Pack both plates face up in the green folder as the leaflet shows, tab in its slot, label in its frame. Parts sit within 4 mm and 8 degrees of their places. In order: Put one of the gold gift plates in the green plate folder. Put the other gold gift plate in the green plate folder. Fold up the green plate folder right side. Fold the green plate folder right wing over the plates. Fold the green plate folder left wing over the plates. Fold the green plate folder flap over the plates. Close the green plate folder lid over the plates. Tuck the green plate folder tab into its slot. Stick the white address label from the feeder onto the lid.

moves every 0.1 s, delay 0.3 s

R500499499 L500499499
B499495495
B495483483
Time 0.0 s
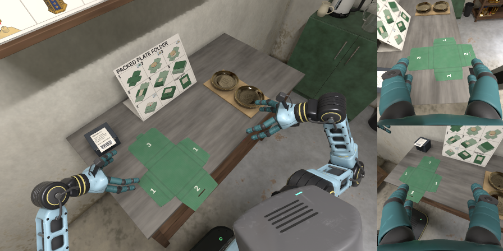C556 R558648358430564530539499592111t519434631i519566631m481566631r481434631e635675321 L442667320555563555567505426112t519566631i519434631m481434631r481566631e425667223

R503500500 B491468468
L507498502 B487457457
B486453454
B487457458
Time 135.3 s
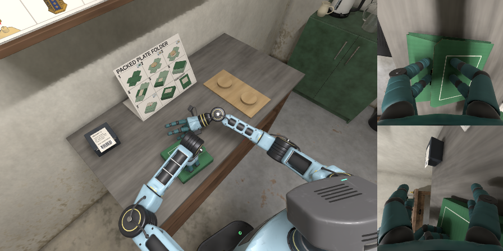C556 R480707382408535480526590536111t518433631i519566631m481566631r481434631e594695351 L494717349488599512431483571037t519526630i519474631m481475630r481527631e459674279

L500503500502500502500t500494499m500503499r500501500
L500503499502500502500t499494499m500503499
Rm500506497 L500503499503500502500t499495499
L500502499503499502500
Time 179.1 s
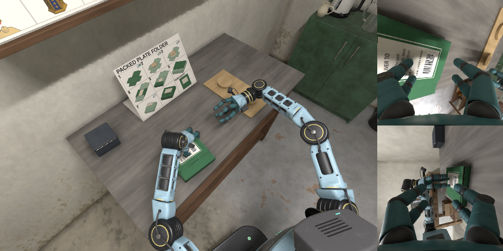C556 R533692397415527454521596516050t518467631i519533631m481533632r481467631e620671356 L500708371531583547546444569075t519533631i519442627m481442627r481533631e479693275

L468464473m500512501
L478475480i500506500
L489486489
hold
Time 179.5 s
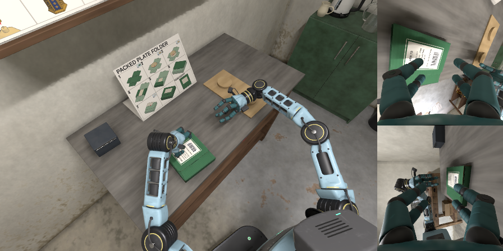C556 R533692397415526454521596516050t518467631i519533631m481533632r481467631e620671356 L490695363531583547546444569054t519533631i519463631m481463631r481533631e475687270

hold
hold
hold
hold
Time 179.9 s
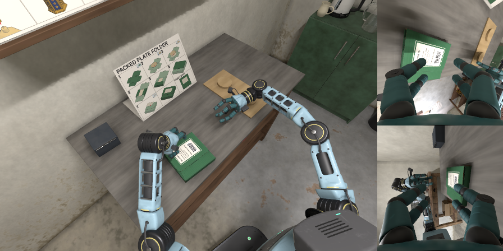C556 R533692397415526454521596516050t518467631i519533631m481533632r481467631e620671356 L486690359531583547546444569050t519533631i519467631m481467631r481533631e474684268

hold
L500500498
hold
hold
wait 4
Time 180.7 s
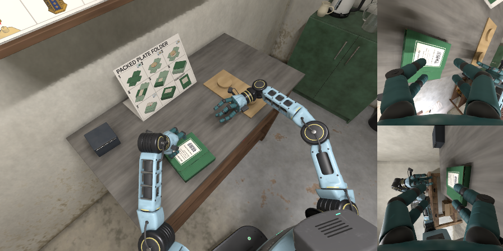C556 R533692397415527454521596516050t518467631i519533631m481533632r481467631e620671356 L486691359531583547546444569050t519533631i519467631m481467631r481533631e474684268

hold
hold
hold
hold
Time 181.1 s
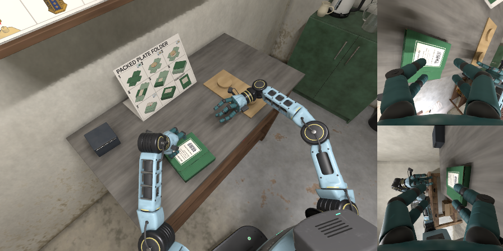C556 R533692397415527454521596516050t518467631i519533631m481533632r481467631e620671356 L486691359531583547546444569050t519533631i519467631m481467631r481533631e473684268

hold
